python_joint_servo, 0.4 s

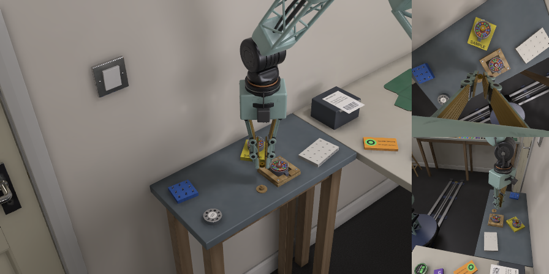R joints 5 51 90 0 39 -147, 892 -79 87, 0 0 -100, -62 -79 0, 15. Torso joints 161. Camera 70 636 990, 67 -43 -60, -58 -81 -7
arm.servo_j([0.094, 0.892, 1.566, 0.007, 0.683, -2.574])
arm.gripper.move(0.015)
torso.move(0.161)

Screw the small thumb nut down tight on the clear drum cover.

arm.servo_j([0.164, 0.910, 1.549, 0.006, 0.682, -2.870])
arm.gripper.move(0.008)
